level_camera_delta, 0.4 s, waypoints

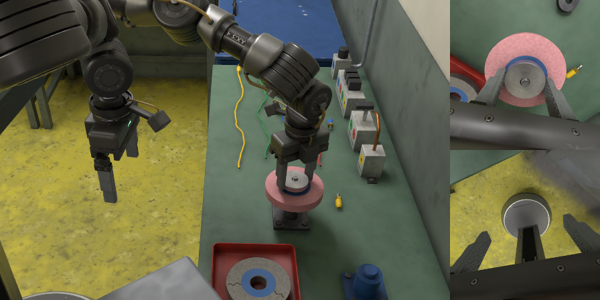R -171 589 675, 0 100 0, -16 0 -99, 110. L 158 723 815, 0 100 0, 90 0 43, 57. Camera 842, 1 62 78, 100 -1 0

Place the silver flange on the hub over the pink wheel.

R499500500 L500505500500500500494
